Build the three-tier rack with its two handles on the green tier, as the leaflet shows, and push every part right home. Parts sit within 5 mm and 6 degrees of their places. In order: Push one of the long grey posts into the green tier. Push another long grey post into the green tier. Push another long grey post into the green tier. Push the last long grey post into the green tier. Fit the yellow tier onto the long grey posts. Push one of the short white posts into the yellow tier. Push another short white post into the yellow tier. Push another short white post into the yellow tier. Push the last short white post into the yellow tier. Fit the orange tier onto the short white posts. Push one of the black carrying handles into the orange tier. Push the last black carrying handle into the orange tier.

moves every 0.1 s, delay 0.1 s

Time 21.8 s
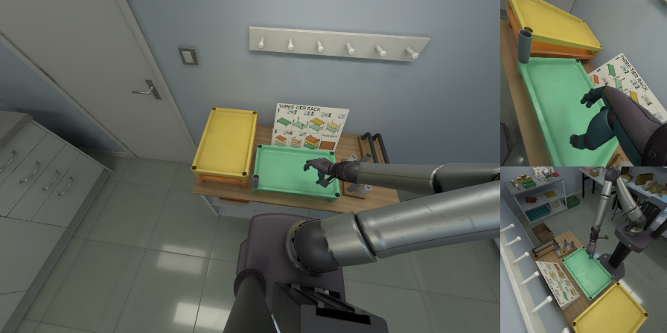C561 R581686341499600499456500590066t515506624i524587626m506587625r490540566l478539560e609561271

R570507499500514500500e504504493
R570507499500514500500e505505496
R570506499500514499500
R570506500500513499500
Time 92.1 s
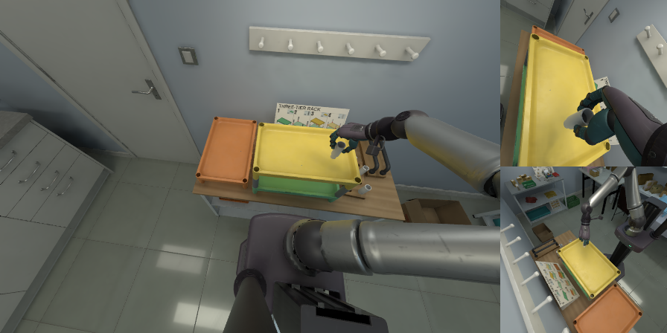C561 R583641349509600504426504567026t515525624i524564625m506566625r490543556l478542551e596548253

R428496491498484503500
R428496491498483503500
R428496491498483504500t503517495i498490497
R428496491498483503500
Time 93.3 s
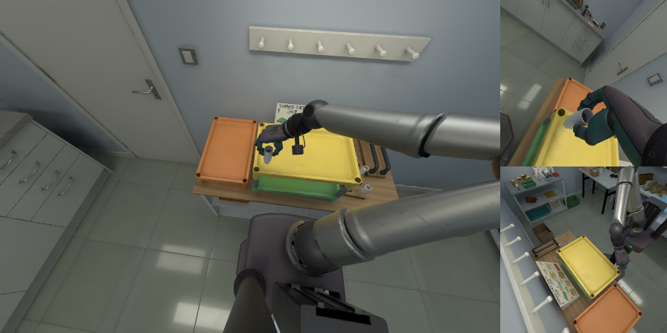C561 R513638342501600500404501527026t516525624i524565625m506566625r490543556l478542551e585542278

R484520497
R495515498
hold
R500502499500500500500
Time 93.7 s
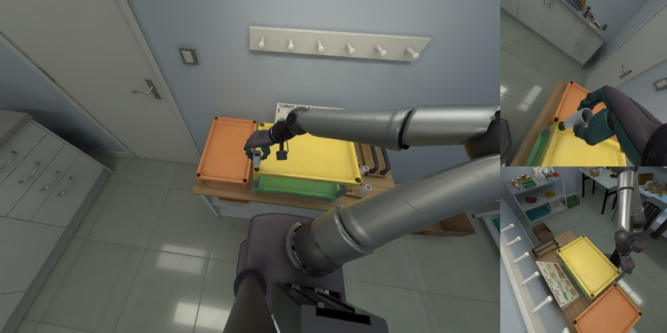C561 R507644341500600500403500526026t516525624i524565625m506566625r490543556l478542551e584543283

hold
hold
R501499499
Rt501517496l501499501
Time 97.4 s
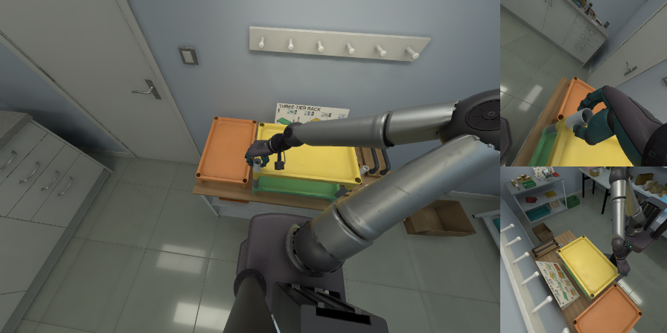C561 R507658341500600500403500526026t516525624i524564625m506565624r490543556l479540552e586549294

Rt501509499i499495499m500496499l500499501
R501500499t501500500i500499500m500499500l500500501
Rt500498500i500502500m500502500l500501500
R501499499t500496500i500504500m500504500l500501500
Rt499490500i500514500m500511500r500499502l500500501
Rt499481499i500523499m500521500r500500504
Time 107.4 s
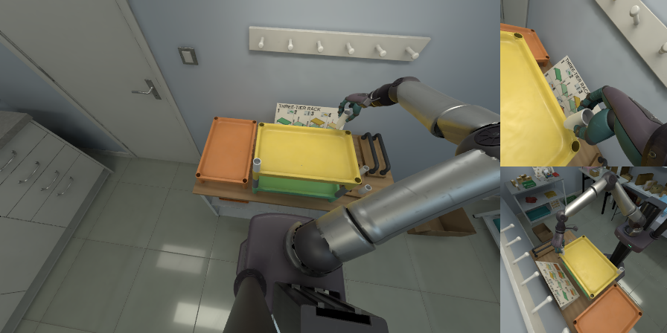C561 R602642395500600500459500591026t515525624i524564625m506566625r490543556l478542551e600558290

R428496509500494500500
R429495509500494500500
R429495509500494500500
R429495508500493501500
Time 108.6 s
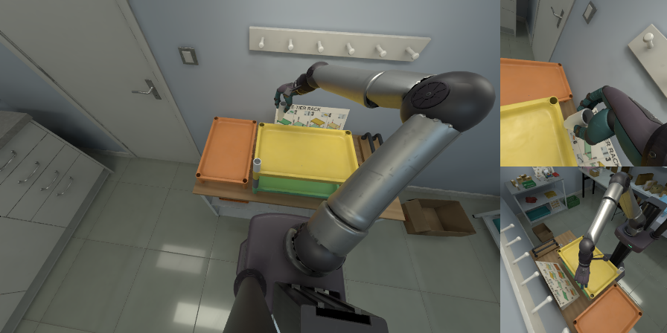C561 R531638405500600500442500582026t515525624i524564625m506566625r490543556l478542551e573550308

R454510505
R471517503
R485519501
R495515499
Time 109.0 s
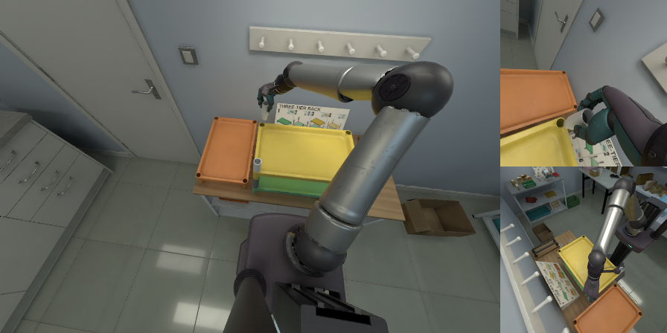C561 R517642407500600500442501581026t515525624i524564625m506566625r490543556l478542551e566551313

hold
hold
R501499499
hold
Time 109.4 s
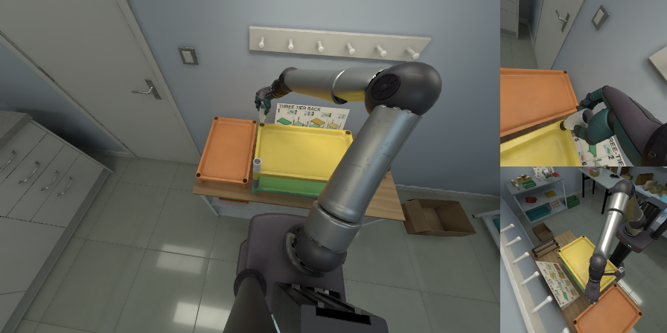C561 R516645407500600500442500581026t515525624i524564625m506566625r490543556l478542551e565552314

hold
Rt502516496m500492497l501499501
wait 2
Rl501499501
hold
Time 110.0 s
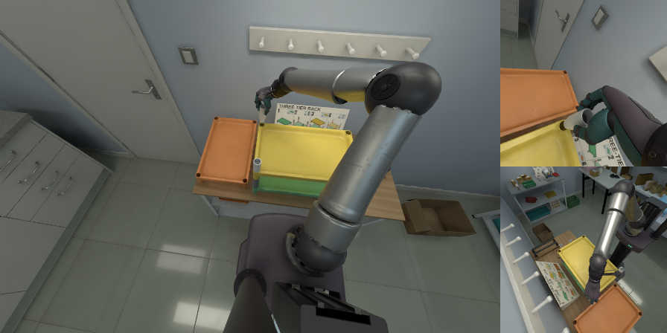C561 R516645407500600500442500581026t515524624i524564625m506566625r490543556l479540552e565552314

Rl501499501
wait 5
R502499498
hold
hold
hold
hold
R502503499
R502508499
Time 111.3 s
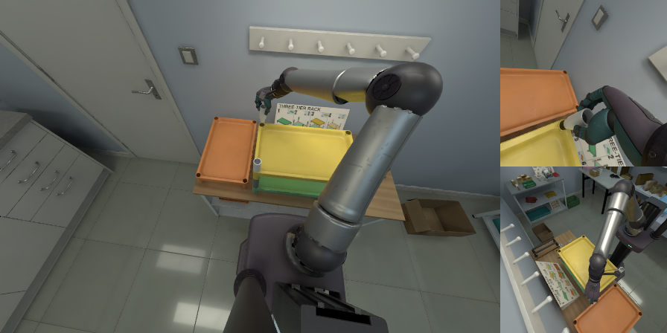C561 R516645407500600500442500581026t515524624i524564625m506566625r490543556l479540552e566552314

R502512499
R501514499
R501513499500499500500
R501512499
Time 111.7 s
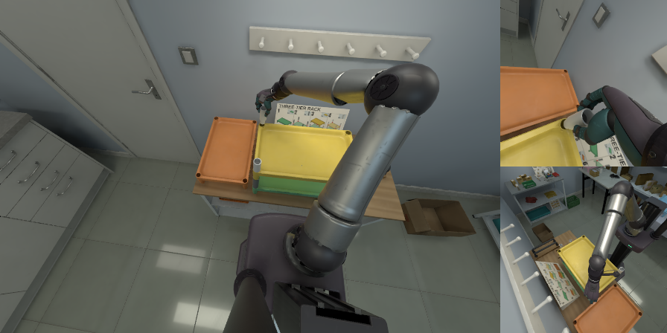C561 R516649407500600500442500581026t515524624i524564625m506566625r490543556l479540552e566554316

R501511499
R501511499
R500513498
R500514498
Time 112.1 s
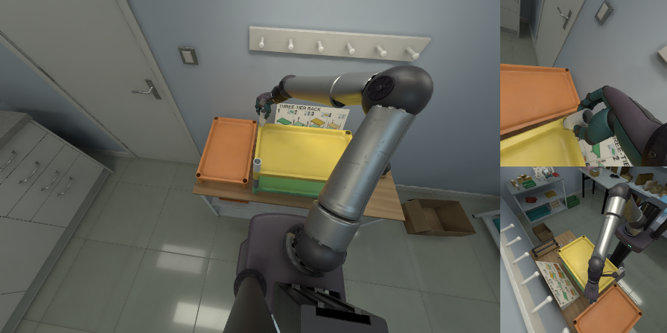C561 R516653407500600500441500581026t515524624i524564625m506566625r490543556l479540552e567556318

R500515498
R501513499
R501509499
hold
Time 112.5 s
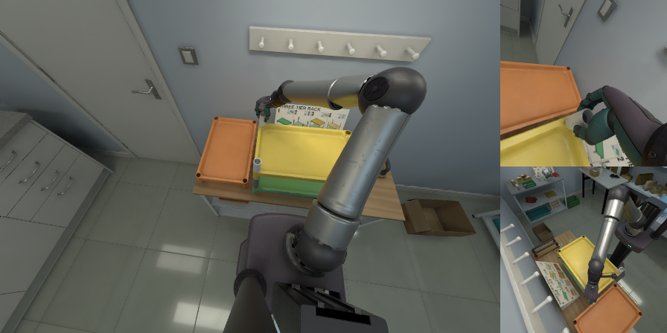C561 R516658407500600500441500581026t516524624i524564625m506565625r490543556l479540552e567558319

hold
Rt501512497i499494498m500494498l500499501
Rt500504499i500498499m500498499
R501501499t500499500i500501500m500501500l500501500
Rt500497500i500504500m500503500l500501500
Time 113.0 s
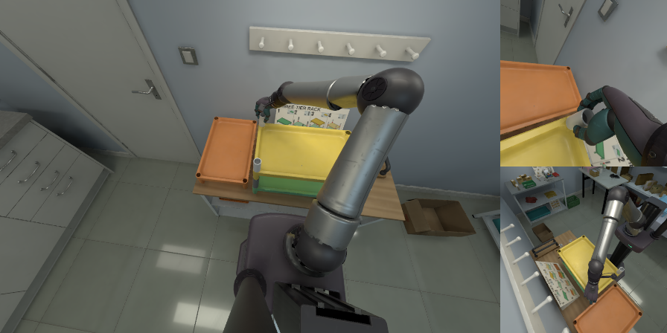C561 R516658407500600500441500581027t516523624i525564625m507566624r490543556l479539553e567558320

R502500498t500495500i500505500m500505500
Rt500484500i500520500m500518501r500498504l501499502
R501498498t500483500i500521500m500519501r500499503l501498503
R500495498t500489500i499516500r500498507l500499505
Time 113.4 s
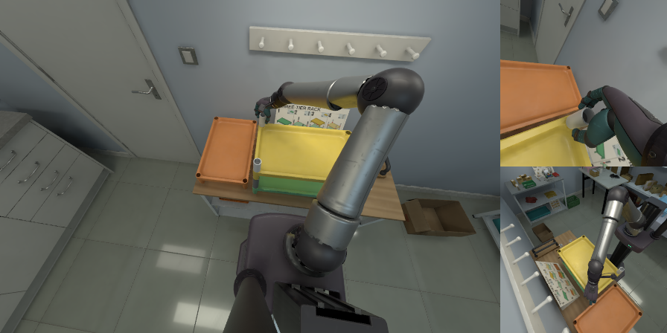C561 R516658407500600500441500581057t516510624i525581626m507581625r490542558l479539554e567558320

R500485499r500499504
R502471498
R507459496r500500502l501500502
R516455491500501500500
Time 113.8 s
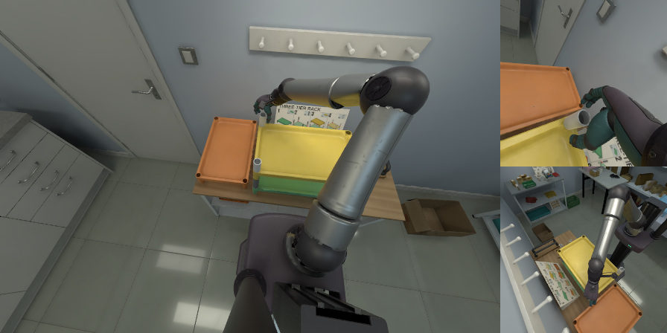C561 R517651407500600500441500581066t515506624i524587625m507587625r490541563l479539558e567555316

R532466484500502500500r500500502
R548481476500503500500r499500502l500501501
R559497471500504500500
R563504469500505500500r500499501
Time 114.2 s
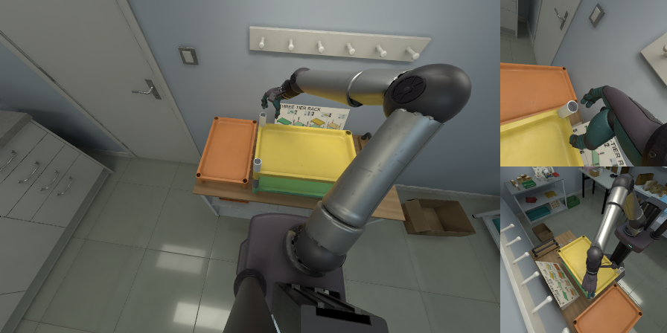C561 R530643401501600500443500582066t515506624i524587625m507587625r490541565l479539560e573549306

R564509469500506500500r500499501
R564510468499507500500
R564510468500508500500
R563510468500509500500
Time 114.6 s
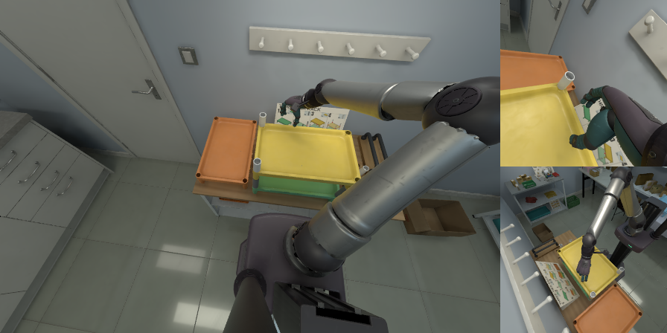C561 R551646391500600500450500587066t515506624i524587625m507587625r490540566l479539560e583547295

R563510469500510500500
R563510469500510500500
R563510469500511500500
R563510468500510500500
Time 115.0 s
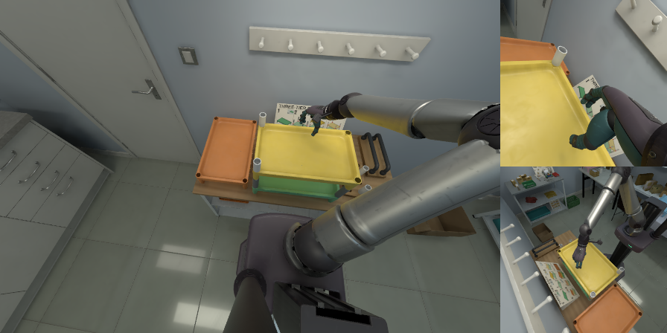C561 R571649381500600500460500592066t515506624i524587625m507587625r490540566l479539560e591548284

R563510468500510500500
R563510468499510500500
R562510469499511500500
R562510469500511500500
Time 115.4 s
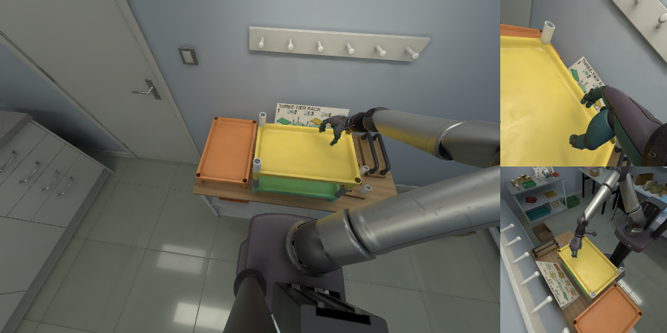C561 R592653371500600500471500596066t515506624i524587625m507587625r490540566l479539560e597550274

R562510469500510500500
R563510468500510500500
R563510468500510500500
R562512469500511499500
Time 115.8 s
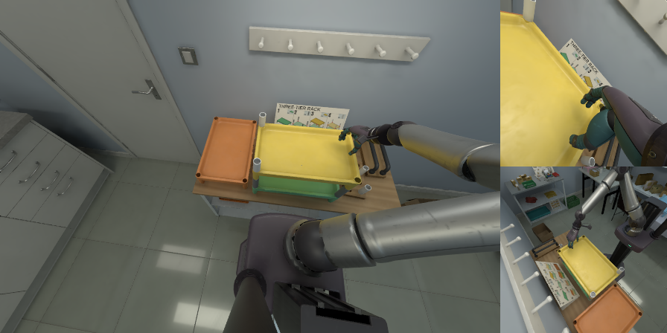C561 R613656361500600500483500599066t515506624i524587625m507587625r490540566l479539560e603554264

R560518470500511499500
R557526471500511499500
R551537474500510500500
R547545476500510500500
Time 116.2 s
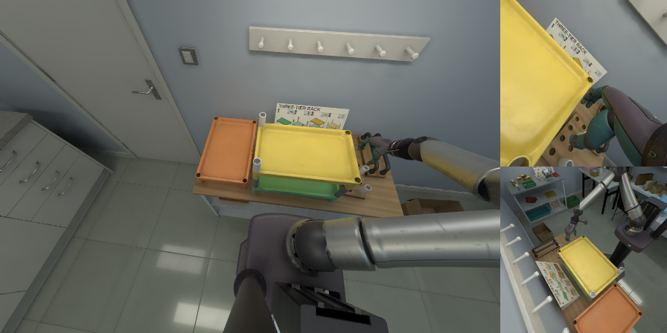C561 R633664351500600500495500600066t515506624i524587625m507587625r490540566l479539560e609560258

R542550479500509500500
R540553480500508499500
R538554480500507499500
R538555480500506499500
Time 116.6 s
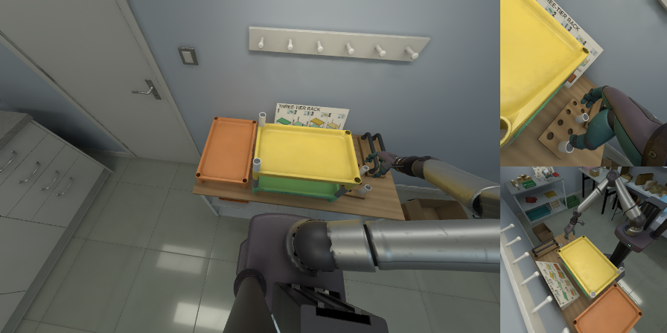C561 R647681344500600500505500600066t515506624i524587625m507587625r490540566l479539560e618573256

R536554480
R533552482
R526547486500501500500
R518540490
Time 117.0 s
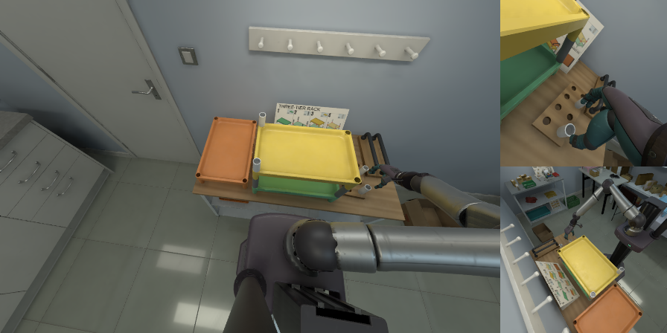C561 R658699339500600500508500600066t515506624i524587625m507587625r490540566l479539560e624590254

R509533495
R504525497
R500516499
hold
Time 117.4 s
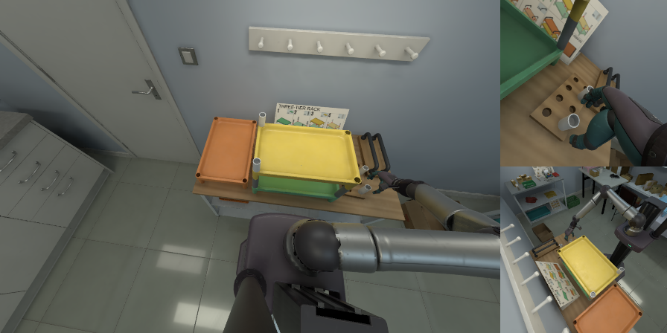C561 R661709337499600500509500600066t515506624i524587625m507587625r490540566l479539560e627598254

hold
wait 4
R498499500
hold
hold
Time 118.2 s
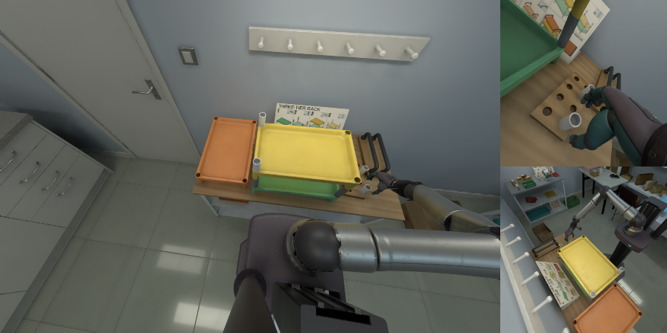C561 R661710337500600500509500600066t515506624i524587625m507587625r490540566l479539560e627599254

hold
R499508501t500506500i500495500m500495500
R499517501
R499527501i500495500m500495500
R499529501t499504500i500495500m500495500
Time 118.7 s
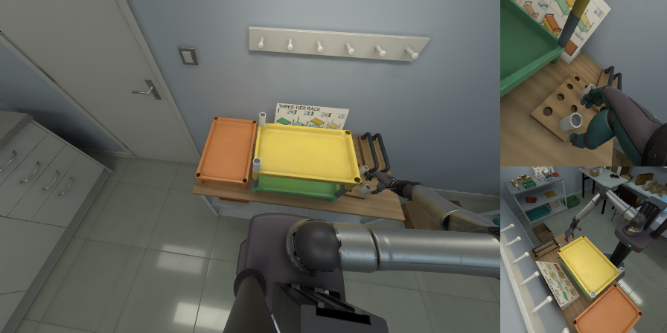C561 R661713338499600500509500600057t516511624i524583625m507583625r490540566l479539560e628602255

R499527500t499504500i500495500m500495500
R499521500t500504500i500495500m500495500
R499513500t500504500i500495500m500495500
Rt500504500i500495500m500495500
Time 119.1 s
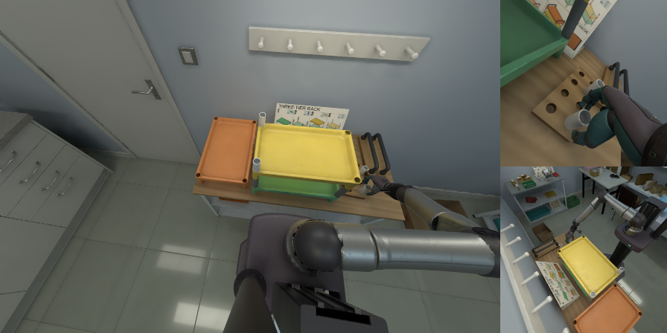C561 R660722338499600500509500600047t515515624i524578625m507577625r490540566l479539560e629609256

Rt500504500i500495500m500495500
Rt500504500i500495500m500495500
R499499499t500504500i500495500m500495500
Rt500504500i500495500m500495500
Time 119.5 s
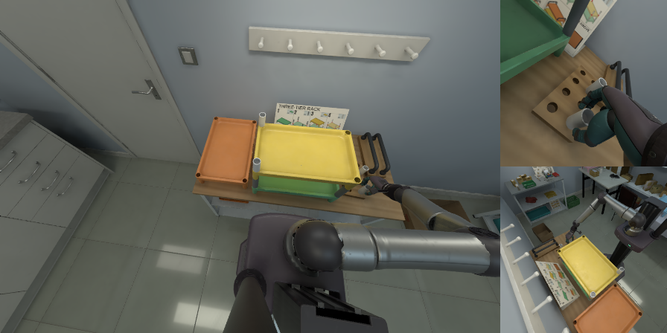C561 R661723338500600500509500600037t515520624i524571625m507571625r490540566l479539560e629610256

Rt500504500i500495500m500495500
Rt500504500i500495500m500495500
Rt500505500i500495500m500494500
R499497499t500499500i500494500m500500499
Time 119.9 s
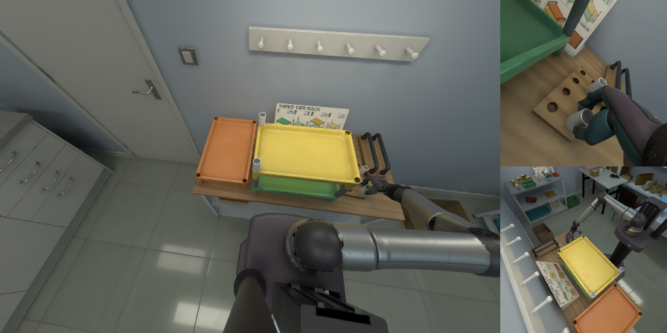C561 R661723338500600500509500600029t515523625i524566626m507566626r490540566l479539560e629610256

R499485500t500507498i500497499m500497498r500500499l500500499
R498470501t501514497i499496498m499494497r500500497l500500497
R496454504t501518496i499496498m499493498l501500497
R493446509t501513497m500494498r500500497
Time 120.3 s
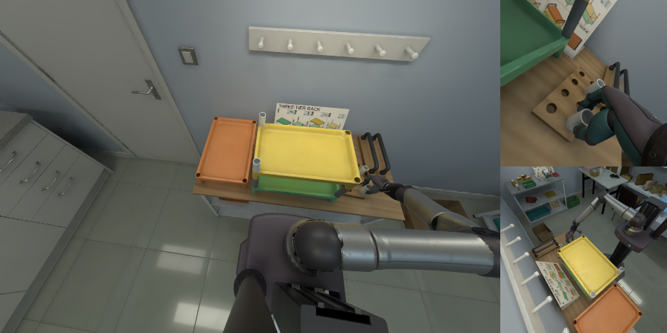C561 R660717338500600500509500600026t515524624i524565625m506565625r490540564l478539558e628603255

R488441517i499494498r500500497l501501497
R482439525m500493498
R478439532500501500500r500500497
R475441536r500501497l500500498
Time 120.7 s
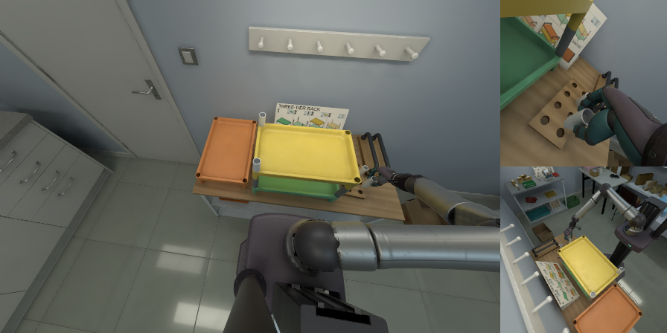C561 R657698344500600500509500600026t515524624i524565625m506565625r490540561l479540555e624586260

R474442538
R473442539m500494498r500501497l500500498
R473442539
R473442539
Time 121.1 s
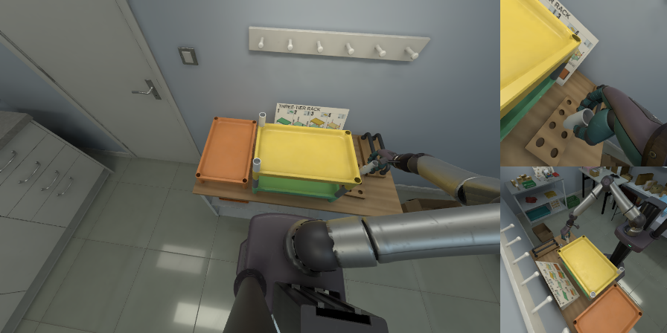C561 R649679357500600500510500600026t515524624i524564625m506565625r490541558l479540553e616571269

R473442538r500501499l500501499
R473442538
R473442538500501500500
R473443539r499501499l500501499e471475521
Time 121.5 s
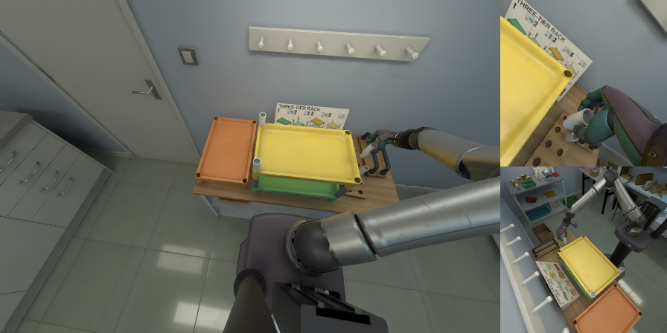C561 R640660370500600500510500600026t515524624i524564625m506565625r490542557l478541552e606559277

R471447542e472480523
R469454545
R470469544
R473485539
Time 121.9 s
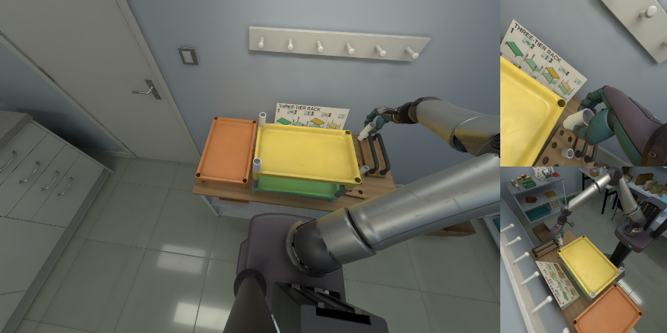C561 R631643384500600500511500599026t515524624i524564625m506565625r490542556l478542551e597553285

R481502526
R489512514
R495512504
R498507501
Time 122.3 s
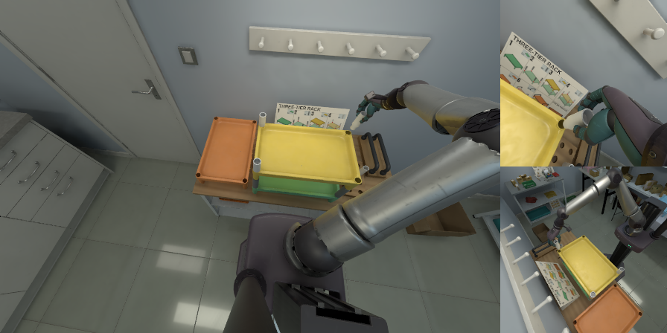C561 R625643393500600499511501599026t515524624i524564625m506565625r490542556l478542551e595555291

R500502499
hold
hold
hold
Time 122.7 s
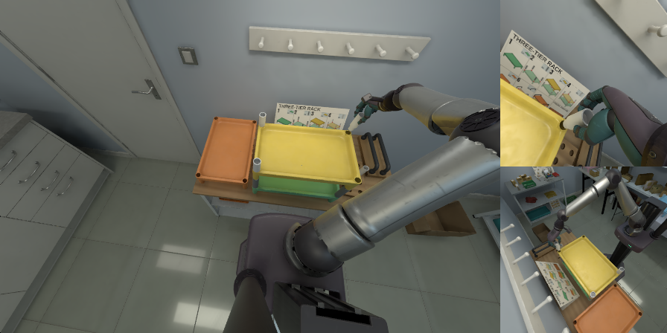C561 R625645393500600500511500599026t515524624i524564625m506565625r490542556l478542551e596555291

hold
hold
hold
R499499498
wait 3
Rt500512498r500501500l501499501
hold
hold
Ri499495499l501499501
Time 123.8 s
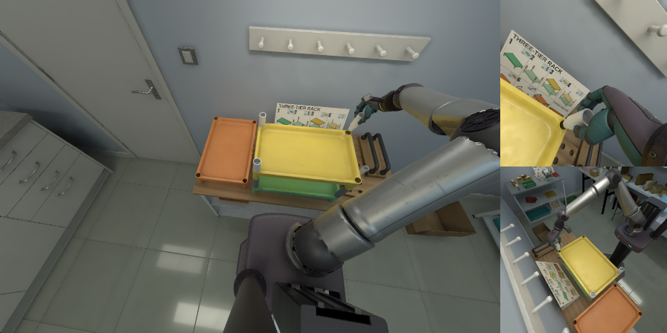C561 R625645393500600500511500599026t515524624i524564625m506565625r490543556l478541552e596555291

hold
Rl501499501
hold
hold
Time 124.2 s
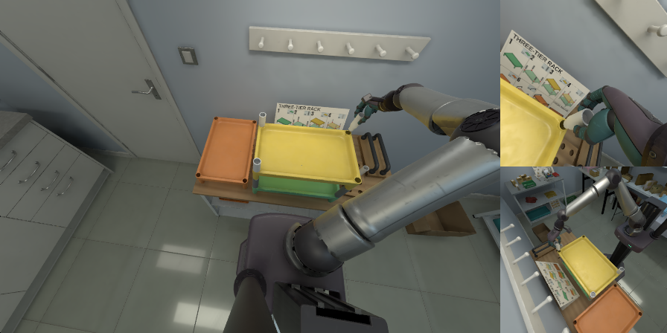C561 R625645393500600500511500599026t515524624i523565625m506565625r490543556l479540552e596555291

hold
R499503500500500499500
R499507501
R499512501
R499514501
R499513500
